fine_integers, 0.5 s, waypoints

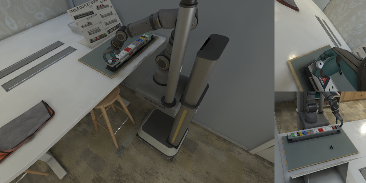R 358 179 1080, 0 0 -100, 94 34 0, 34, tips 14 19 104, 18 62 105, 5 69 107. Base. Camera -218 618 1607, 42 -48 -77, -80 -59 -6
35775,17852,107998,18017,25698,55,3378,1387,1876,10449,1805,6153,10529,506,6876,10669,0,0,0

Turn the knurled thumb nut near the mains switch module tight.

38496,17825,107885,18111,25601,-49,2907,1315,1835,10453,1760,5998,10572,340,5912,10506,45,-75,-6
